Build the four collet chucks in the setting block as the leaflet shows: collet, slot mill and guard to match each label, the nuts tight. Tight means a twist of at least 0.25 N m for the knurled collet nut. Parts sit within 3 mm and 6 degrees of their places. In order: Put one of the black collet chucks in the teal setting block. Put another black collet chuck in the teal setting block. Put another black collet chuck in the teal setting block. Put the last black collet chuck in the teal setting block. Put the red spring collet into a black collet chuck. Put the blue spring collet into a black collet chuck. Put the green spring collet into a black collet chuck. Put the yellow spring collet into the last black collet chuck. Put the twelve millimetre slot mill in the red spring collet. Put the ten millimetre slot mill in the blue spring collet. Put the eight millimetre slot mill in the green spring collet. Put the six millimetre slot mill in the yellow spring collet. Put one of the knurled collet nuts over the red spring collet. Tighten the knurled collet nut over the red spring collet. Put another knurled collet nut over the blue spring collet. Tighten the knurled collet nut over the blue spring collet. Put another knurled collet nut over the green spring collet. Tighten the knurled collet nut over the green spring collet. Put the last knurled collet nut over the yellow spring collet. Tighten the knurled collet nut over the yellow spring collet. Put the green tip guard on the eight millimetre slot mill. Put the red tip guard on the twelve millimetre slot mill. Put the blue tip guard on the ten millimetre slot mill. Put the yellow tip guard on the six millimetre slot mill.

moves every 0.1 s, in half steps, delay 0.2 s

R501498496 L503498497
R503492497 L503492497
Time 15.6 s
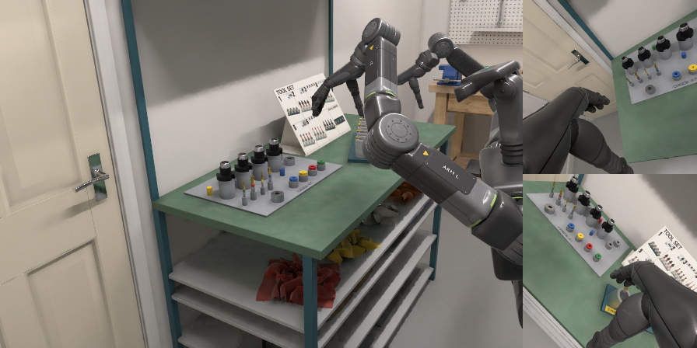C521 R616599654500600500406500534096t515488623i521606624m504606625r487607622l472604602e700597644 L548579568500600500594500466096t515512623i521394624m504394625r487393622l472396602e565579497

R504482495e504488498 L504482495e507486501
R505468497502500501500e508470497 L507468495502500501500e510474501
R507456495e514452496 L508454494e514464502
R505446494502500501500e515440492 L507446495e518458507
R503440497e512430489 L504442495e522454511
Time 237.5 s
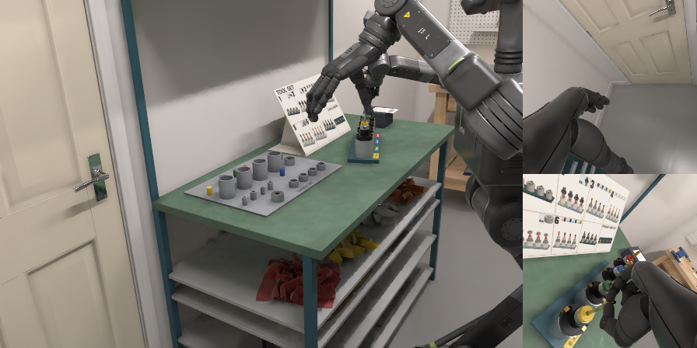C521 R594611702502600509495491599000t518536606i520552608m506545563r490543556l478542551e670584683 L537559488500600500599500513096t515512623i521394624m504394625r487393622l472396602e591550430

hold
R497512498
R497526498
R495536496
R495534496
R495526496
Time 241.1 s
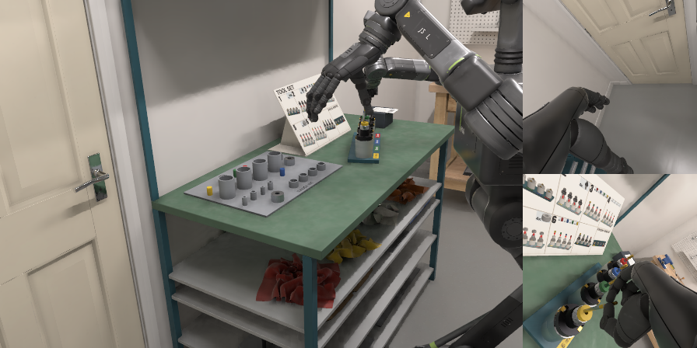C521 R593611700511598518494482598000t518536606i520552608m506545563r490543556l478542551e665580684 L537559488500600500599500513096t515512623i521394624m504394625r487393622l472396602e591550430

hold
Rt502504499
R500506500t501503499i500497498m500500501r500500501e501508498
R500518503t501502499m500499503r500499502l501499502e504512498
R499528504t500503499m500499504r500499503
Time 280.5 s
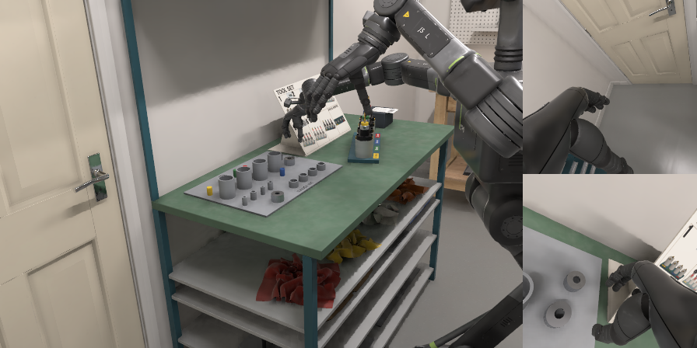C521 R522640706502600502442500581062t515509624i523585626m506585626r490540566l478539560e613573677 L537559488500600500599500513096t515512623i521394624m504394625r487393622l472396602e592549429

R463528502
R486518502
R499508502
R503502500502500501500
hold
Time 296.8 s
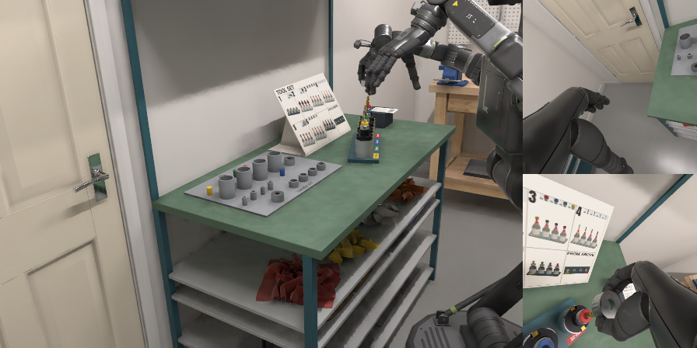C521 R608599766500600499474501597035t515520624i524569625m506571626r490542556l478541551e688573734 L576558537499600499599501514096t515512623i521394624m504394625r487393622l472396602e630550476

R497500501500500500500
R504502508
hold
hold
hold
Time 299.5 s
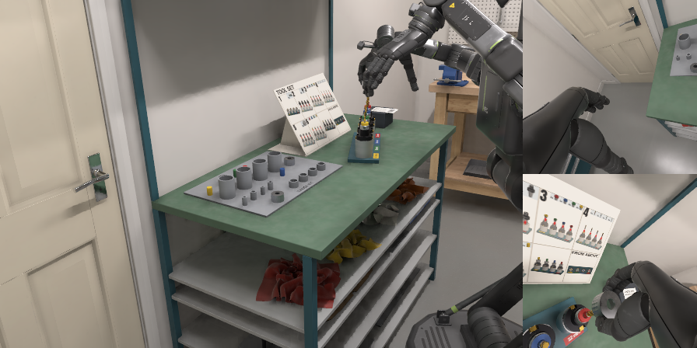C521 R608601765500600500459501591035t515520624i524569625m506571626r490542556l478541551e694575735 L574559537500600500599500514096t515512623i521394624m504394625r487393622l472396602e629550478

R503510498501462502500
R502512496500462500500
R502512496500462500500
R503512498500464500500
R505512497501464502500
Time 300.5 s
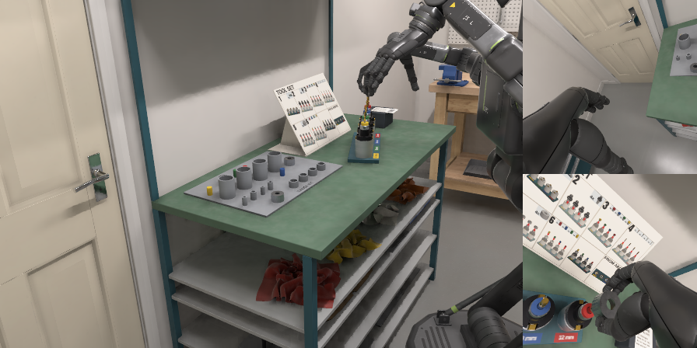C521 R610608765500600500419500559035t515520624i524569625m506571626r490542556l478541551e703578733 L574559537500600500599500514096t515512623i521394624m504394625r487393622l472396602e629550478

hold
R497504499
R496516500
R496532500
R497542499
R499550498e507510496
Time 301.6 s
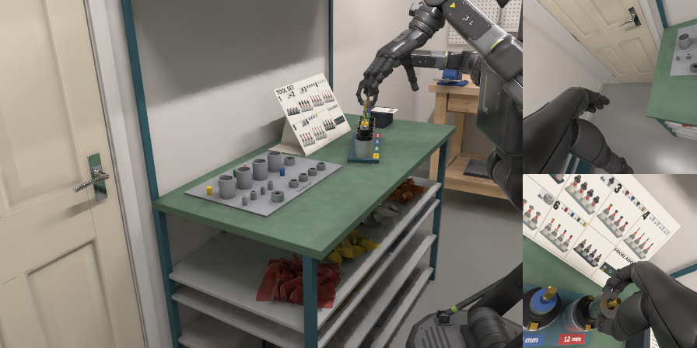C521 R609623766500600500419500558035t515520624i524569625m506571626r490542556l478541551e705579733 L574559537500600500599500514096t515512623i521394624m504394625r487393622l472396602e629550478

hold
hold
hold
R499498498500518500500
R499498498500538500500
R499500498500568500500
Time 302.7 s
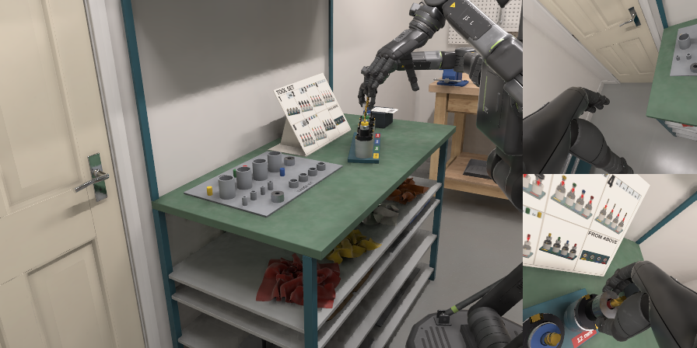C521 R609625766499600500466500594034t514521624i524569625m506571626r490542556l478541551e697576734 L575559537500600500599500514096t515512623i521394624m504394625r487393622l472396602e629550478

R501500497499618498500
R500500496499620498500e390478485 Le503496501
R500500496499620498500
R500498496499620498500
R501502495499618498500e401484464 Le498500501
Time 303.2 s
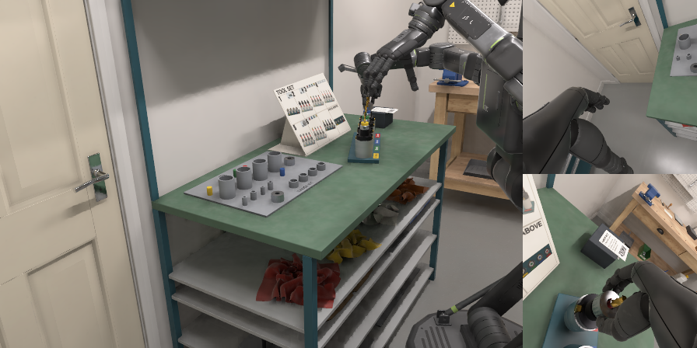C521 R609625766499600500563500578034t514521624i524570625m506571626r490542556l478541551e671571734 L574559537500600500599500514096t515512623i521394624m504394625r487393622l472396602e629549478

R501502495499614498500e402472457 Le500500500
R500496496500582500500
R498496497501542502500
Re487496494
hold
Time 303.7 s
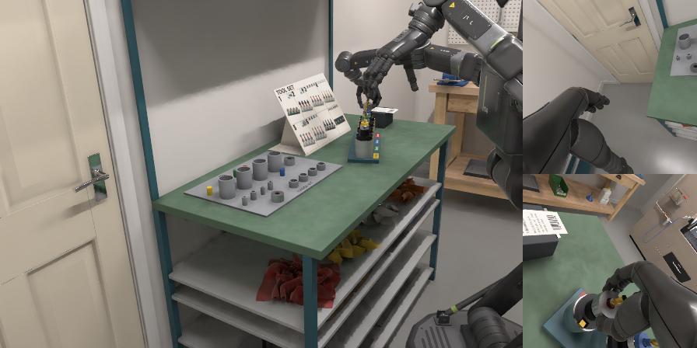C521 R609625766501600501600499495034t515521624i524570625m506571626r490542556l478541551e648567725 L574559537500600500599500514096t515512623i521394624m504394625r487393622l472396602e630549478

hold
hold
R498500497498492501500t500509498i499496499m500494498
R498500497498480501500t500502500i500499500m500498500
R498498497499448503500t500499500i500501500m500501500
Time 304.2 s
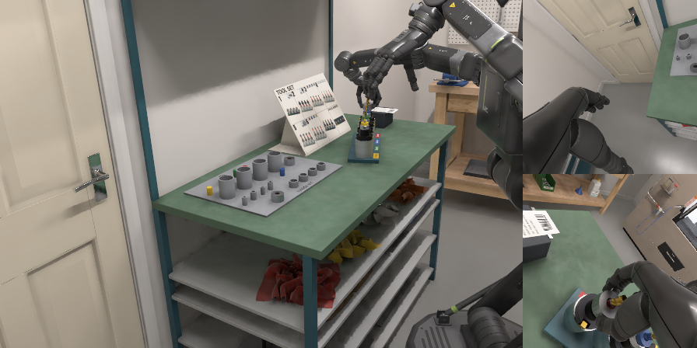C521 R609625766501600501600499492035t515521624i524570625m506571626r490542556l478541551e647567725 L574559537500600500599500514096t515512623i521394624m504394625r487393622l472396602e630549478

R498498497499416505500t499498500i500501500m500501500
R501498497499398505500t499498500i500501500m500502500
R502498499498394504500t499497500i500501500m500502500
R499498498497394502500t500494500i500506500m500508499r500499502l500499501
R499498498497394502500t500495500m500507499r500497503l500498505
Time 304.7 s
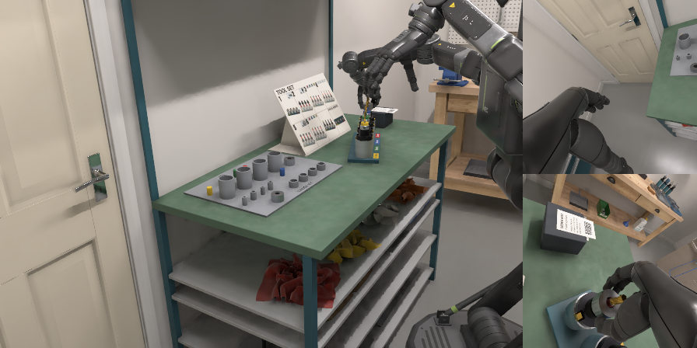C521 R609625766498600499583502555041t515518624i525574625m506575626r490542556l478541551e663564731 L574559536500600500599500514096t515512623i521394624m504394625r487393622l472396602e630549478

R499498498497396502500i499505500m500504499r500499506
R500496500495398503500r500499504
R500496500495396503500m500499500r500500503l501500502
R501496497496396500500r500500502l501500502
R501498497497394499500r500500502
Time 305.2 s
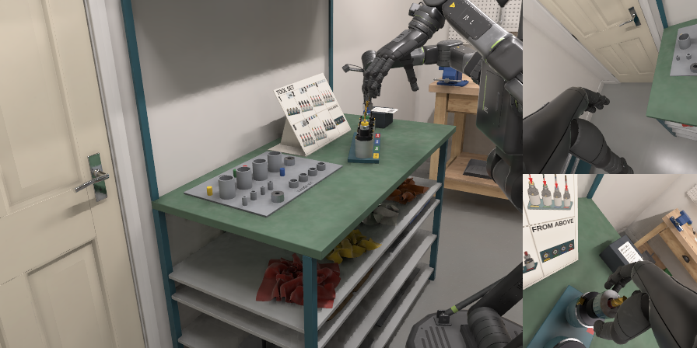C521 R609625766500600494507506600052t515514624i524580625m506580625r490540562l478539556e686572735 L574559537500600500599500514096t515512623i521394624m504394625r487393622l472396602e630549478

R499498498497396499500r500500502l500500502
R497498499496396498500r500500502l500500502
R497498499496402498500r500500502e528524493
R499498498497434499500
R499498498498472501500
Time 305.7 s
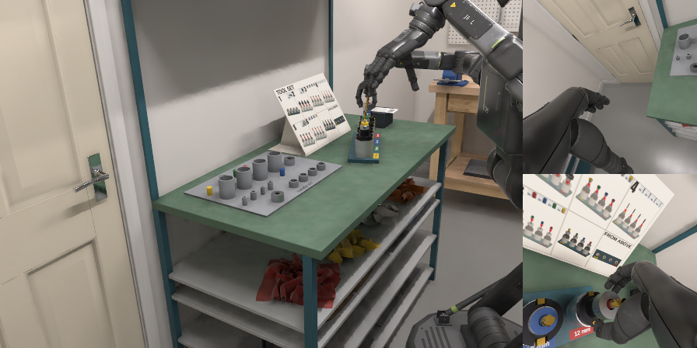C521 R609625766508600494427510568052t515513624i524580625m506580625r490540565l479539559e699580734 L575559537500600500599500514096t515512623i521394624m504394625r487393622l472396602e630549478

hold
hold
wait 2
R499500498
hold
hold
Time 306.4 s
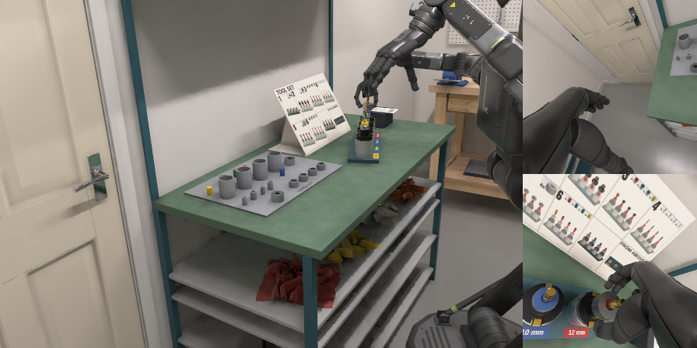C521 R609625766508600494419510558052t515513624i524580625m506580625r490540566l479539559e700581734 L574559537500600500599500514096t515512623i521394624m504394625r487393622l472396602e630549478

hold
Rt500505500i500495500m500495500
hold
Rt500505500i500495500m500495500
Rt500504500i500495500m500495500
Rt500504500i500495500m500495500
Rt500499500i500495500m500495500
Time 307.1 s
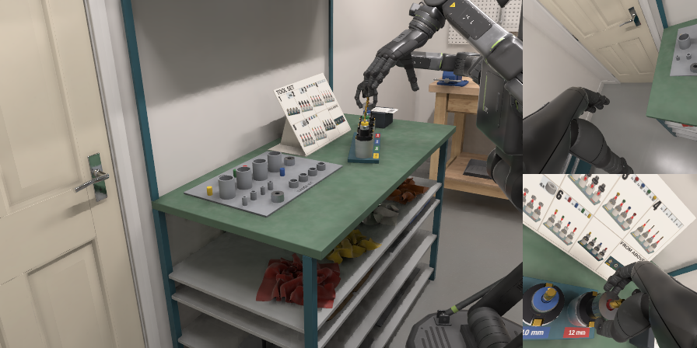C521 R609625766508600494419510558042t515518624i524575626m506575625r490540566l479539559e700581734 L574559537500600500599500514096t515512623i521394624m504394625r487393622l472396602e630549478

Ri500495500m500501500
Rt500502500i500499500m500499500
Rt500508499i500497499m500496499r500500499l500500499
Rt500512498i499495498m500494498r500500497l501500497
R501498497500522500500t500509499
R502498499500562500500t500510498r500500497l501501497
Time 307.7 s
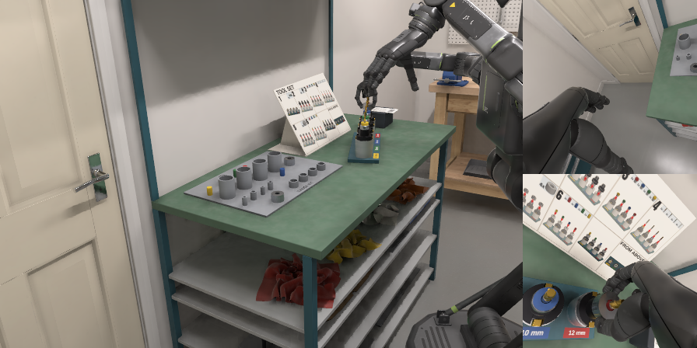C521 R609625766508600494419510558036t515519624i524570625m506572626r490540565l479539559e700581734 L574559537500600500599500514096t515512623i521394624m504394625r487393622l472396602e630549478

R502498499500594500500r500500497l500500498
R502498499500610500500t502509498l500500498
R502498499500616500500i499494499m500493498r500500497l500500498
R501498497500618500500t502510498i499493499l500501498
R502498496501618497500t501512498m499492498r499501497l500501498e411454498
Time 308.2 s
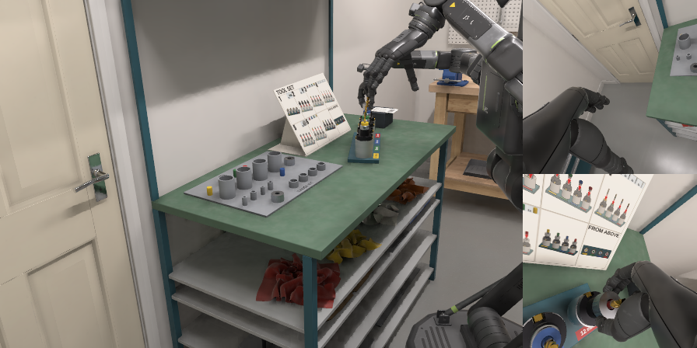C521 R609625766502599490471510595035t515521624i524570625m507572625r491540560l479539555e695578735 L574559537500600500599500514096t515512623i521394624m504394625r487393622l472396602e630549478

R501498495499620498500t501513498i499492499l500501498
R501498495499618498500
R501498495500618500500i499492498r500501499l500501499e409470483
R500498493500618500500
R499498494498618501500
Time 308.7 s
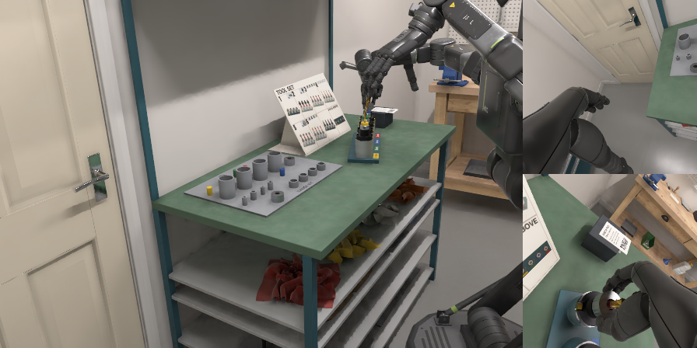C521 R609626766493600494574510567035t515521624i524570626m506572625r490541557l478541552e670566733 L574559537500600500599500514096t515512623i521394624m504394625r487393622l472396602e630549478

R498498492498618501500m500492498r500502499
R498498492498618501500
R496498493498618501500
R496498493498618501500e435514471 Le502500499
R496500493499614503500e441510469 Le502500499
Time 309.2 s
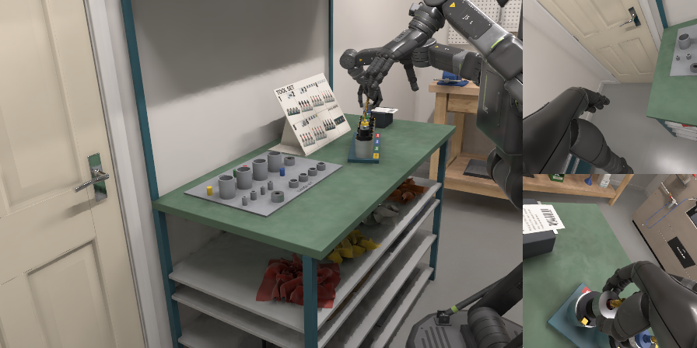C521 R610626766491600503596509473035t515521624i524570625m506572625r490543556l478541551e651568727 L574559537500600500599500514096t515512623i521394624m504394625r487393622l472396602e630549478

R494498494501602502500e456512475
R493496495502592503500e475518489
R494498497502596503500e507514505 Le496508500
R495500499499606503500
R495498499499614503500e605482551
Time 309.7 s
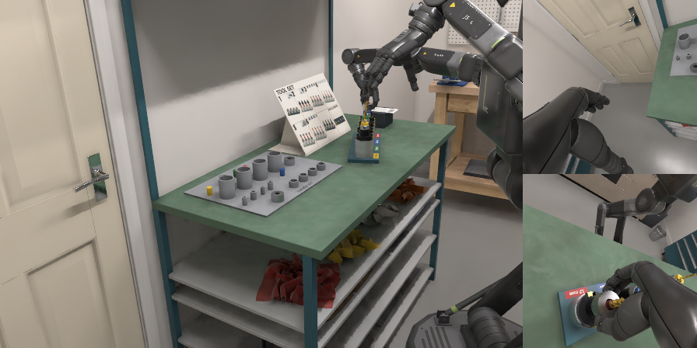C521 R609626766497599510539510408035t516521624i524570625m506571625r490543556l478541551e643571723 L574559537500600500599500514096t515512623i521394624m504394625r487393622l472396602e630549478

R496498500502618503500
R496498500502618503500t499514497i499494499m500494498
R497498502502618503500
R497498502502620503500
R497498502502618503500
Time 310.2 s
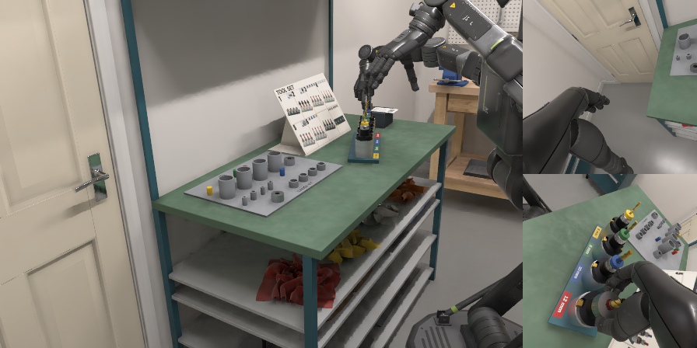C521 R609626765506599509453511412035t515520624i524569625m506571625r490543556l478541551e666568732 L575559536500600500599500514096t515512623i521394624m504394625r487393622l472396602e629550478

R496498500500592504500
R497498499499546503500
R497498499
R497498499500502500500
hold
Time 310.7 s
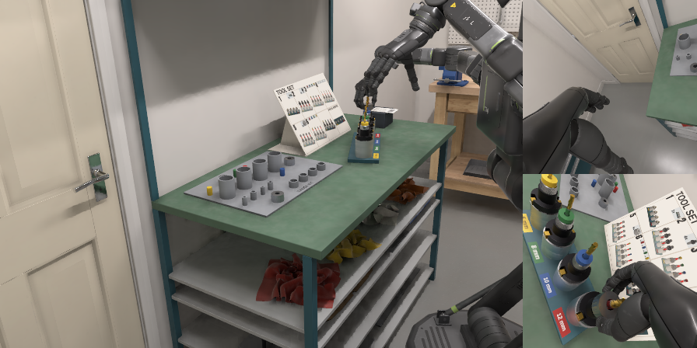C521 R609626765509600503407510464035t514520624i524569625m506571625r490543556l478541551e691575735 L575559537500600500599500514096t515512623i521394624m504394625r487393622l472396602e629550478

hold
R498498501502492499500t501510499i499495499m500495499
R500498500502480499500t500503500i500499500m500499500
R499498498502446499500t500499500i500501500m500501500
R501500497499410498500t499499500i500501500m500501500
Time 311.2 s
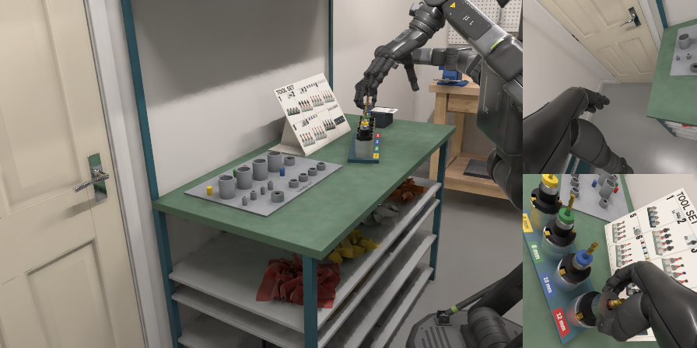C521 R609626766509600504408510462035t515520624i524570625m506571625r490543556l478541551e690575735 L575559537500600500599500514096t515512623i521394624m504394625r487393622l472396602e629550478

R499498498499388498500t499498500i500501500m500502500
R499498498500384500500t499498500i500502500m500502500
R501498497500382500500t499494500i500507500m500506500r500499502l500499501
R501498495500388500500t500496500i499508500m500506500r500498504
R501496495499410498500i499506500r500499503l501498505
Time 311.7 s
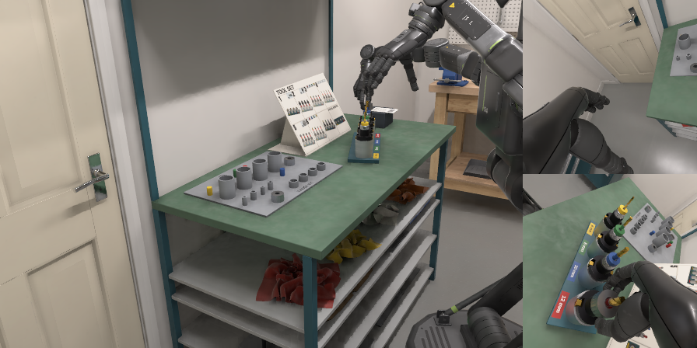C521 R609626766503599510464510407042t515517624i525574626m506574625r490543556l478541551e669569733 L574559537500600500599500514096t515512623i521394624m504394625r487393622l472396602e629550478

R501496495499438498500i499501500r500499506l501499504
R502496496501454497500
R503498498502458499500r500499505l500500502
R503498498502460499500r500500502e474498487
R503498498502446499500r500500502l500500502
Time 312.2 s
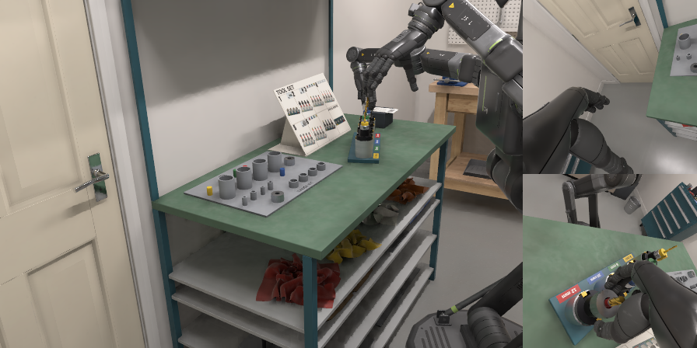C521 R609626766497600509530510405051t514514624i523580626m506580625r490540564l479539556e644572724 L574559537500600500599500514096t515512623i521394624m504394625r487393622l472396602e629550478

R502496499500420500500e492470493 Le502500499
R504498500499396498500l500500502e514458504
R504498500499386498500e538460518
R502496499500384500500e562468527
R500496500501382502500e566480531
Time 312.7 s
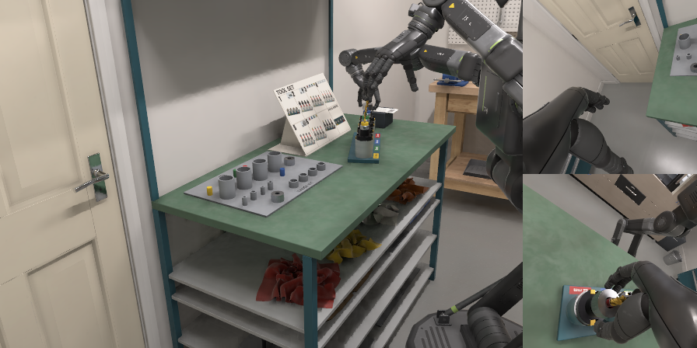C521 R609626766493600506579509440051t515514624i523580626m506580625r490540566l478539559e643567723 L574559537500600500599500514096t515512623i521394624m504394625r487393622l472396602e629550478

R501494502501384502500
R501496502500384500500
R500498500500384500500e578508527
R499498498500384500500
R499498498500386500500e587536524
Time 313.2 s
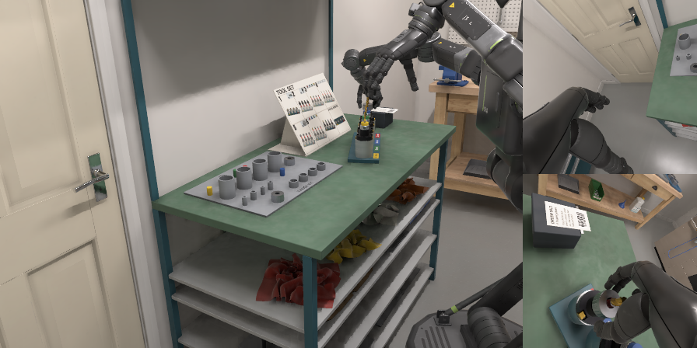C521 R609626766491599495589510545051t515514624i523580626m506580625r490540566l478539559e663562731 L574559537500600500599500514096t515512623i521394624m504394625r487393622l472396602e629550478

R499498498502386499500
R502498499502386499500
R499496498500384500500
R499498498500384500500
R499498498500384500500
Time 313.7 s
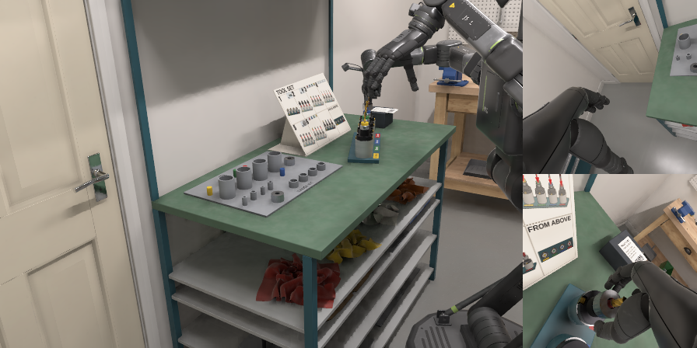C521 R609626766498600490520510598051t515514624i523580626m506580625r490540566l478539559e681570735 L574559537500600500599500514096t515512623i521394624m504394625r487393622l472396602e629550478

R501498497500384500500
R498500497498388501500
R499500498498406501500
R499498498499446503500
R499498498
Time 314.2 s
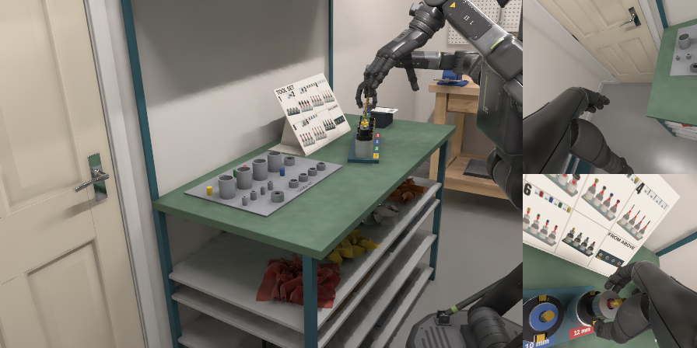C521 R609626766508599494425510565051t515514624i523580626m506580625r490540566l478539559e700580734 L575559537500600500599500514096t515512623i521394624m504394625r487393622l472396602e629550478

R499498498500498500500
hold
R499498498500500500500t500502500i500498500m500498500
Rt500505500i500495500m500495500
Ri500495500
Rt500505500i500494500m500495500
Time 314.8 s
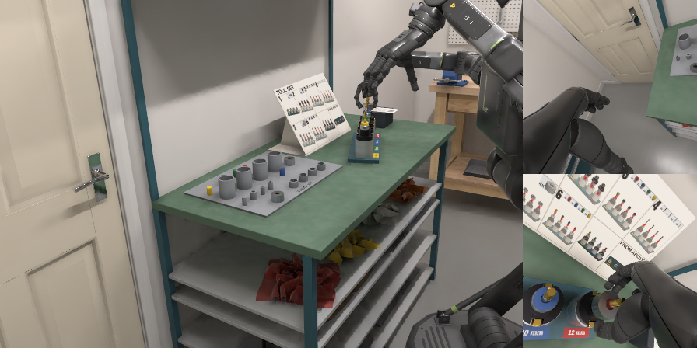C521 R609625766508600495419510558050t515514624i523579626m506579625r490540566l478539559e700580734 L574559537500600500599500514096t515512623i521394624m504394625r487393622l472396602e629550478

Rt500504500i500494500m500495500
Rt500504500i500494500m500495500
R499498498500502500500t500499500i500499500m500495500
R501498497500534500500t501505499i500497499m500498499
R501498497499572498500t501511498i500494498m500497498r500500497l501500498
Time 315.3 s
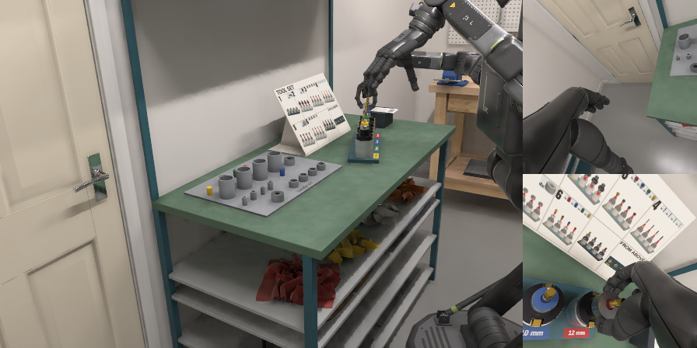C521 R609626766508600495419510558038t515519625i524572626m506572626r490540566l478539559e700580734 L574559537500600500599500514096t515512623i521394624m504394625r487393622l472396602e629550478

R501498497499602498500t502516497i499492498m500495498
R501498497500612500500t502514497m500493498r500500497l501501497
R501498497502618499500t503514497i499491498m500492498r500500497
R501498497502618499500l500500498
R501498497500618500500r500500497l500500498e409458499 Le500500500
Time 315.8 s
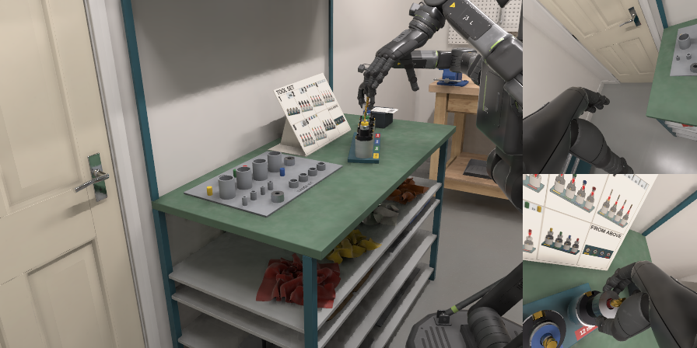C521 R609626766503599490468510594035t514522624i524571625m506572625r490540563l479540557e694577735 L574559537500600500599500514096t515512623i521394624m504394625r487393622l472396602e629550478

R501498497500618500500i498491498m500493498r500500497l500500498
R501496495499618498500
R501498495499618498500r500501497l500501498
R500498496499620498500
R499498494500618500500
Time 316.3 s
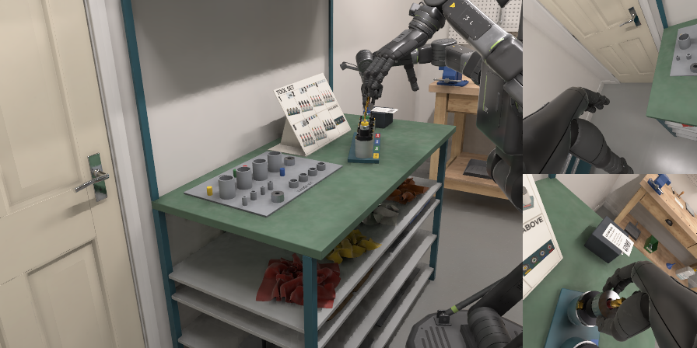C521 R609626766493600493563510577035t515521624i524571625m506571625r490540559l479540554e673568734 L574559537500600500599500514096t515512623i521394624m504394625r487393622l472396602e629550478

R499496494500616500500r499501499l500501498
R499496494498616501500
R499498494498618501500e433508472 Le500500500
R499500494500618500500e436504470 Le500500500
R499498494502612499500e444506470 Le500500500
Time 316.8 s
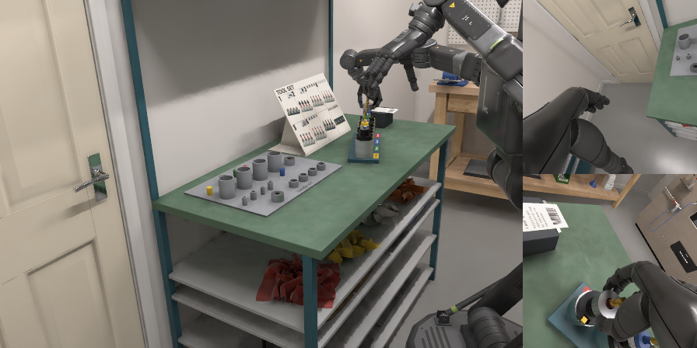C521 R609626766491600501599510487035t515521624i524571625m506571625r490542556l478542551e654568728 L574559537500600500599500514096t515512623i521394624m504394625r487393622l472396602e629550478

R498496497503604501500
R496496498501598502500
R498498497499604503500
R497498499501610502500
R497498499501618502500
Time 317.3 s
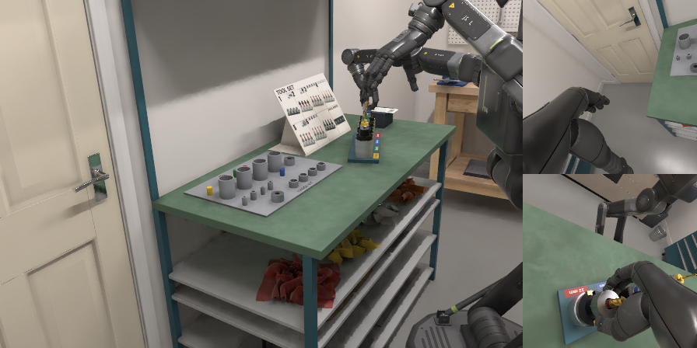C521 R609626766497600509539510408035t516521624i524571625m506570625r490542556l478542551e645572724 L574559537500600500599500514096t515512623i521394624m504394625r487393622l472396602e629550478

R499498498501620502500t499512498i499492499m500496499r500501499
R499498498501618502500t499511498i499493499m500497499
R499498498501618502500
R497498499500618500500t501513498i499493499m500496499
R497498499499608503500t502511498i499494499m500496499
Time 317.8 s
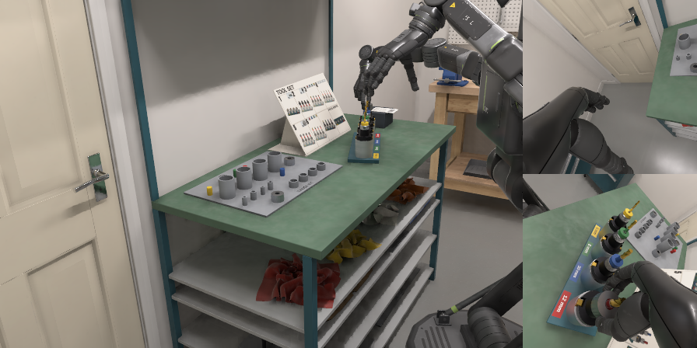C521 R609626766505599509452511413035t514520624i524571625m506570625r490543556l478542551e670569733 L574559537500600500599500514096t515512623i521394624m504394625r487393622l472396602e629550478

R497498499499568503500
Rt503511498
hold
R498498497
Rt502512498
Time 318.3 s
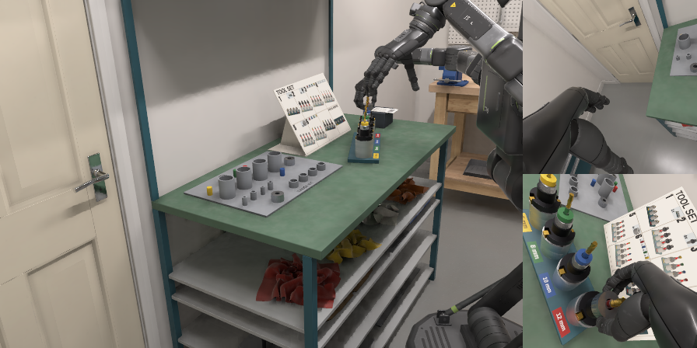C521 R609626766509600503407510465035t514520624i524571626m506571625r490543556l478542551e691575735 L575559537500600500599500514096t515512623i521394624m504394625r487393622l472396602e629550478

R499498498500496500500t501506499i499497499m500498499
R501498497500490500500t500499500i500501500m500501500
R500498496502462499500
R501498497501422497500t500498500i500501500m500502500
R501498497501394497500t500498500i500502500m500502500
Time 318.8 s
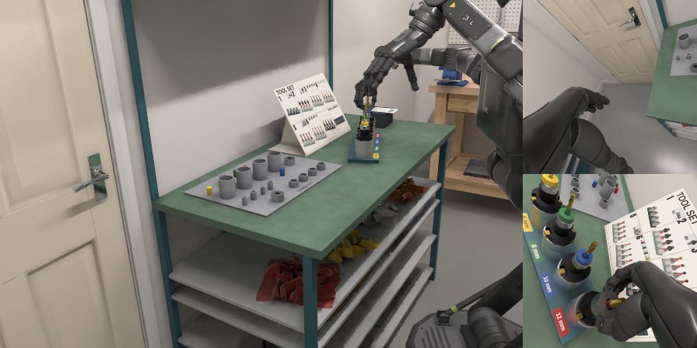C521 R609626766509600504408509462037t514519624i524571625m506571625r490543556l478542551e690575735 L574559537500600500599500514096t515512623i521394624m504394625r487393622l472396602e629550478

R499498498500386500500t500497500i500504500m500503500
R500498496500384500500t500495500i500508500m500506500r500499502l500499501
R501498497500384500500t500497500i500506500r500498506l501498505
R500496496499400498500t501498500m500504500r500499504l500498504
R500496496499428498500r500499507l501499506
